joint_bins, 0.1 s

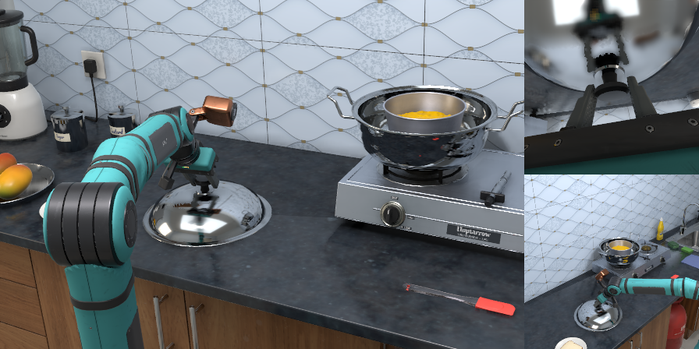R joints -24 -9 110 -13 44 22, 653 222 88, 58 8 -81, -15 99 0, 43. Camera -748 -767 864, 78 47 -41, 49 -87 -6

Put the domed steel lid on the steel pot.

128 128 127 128 129 128 77
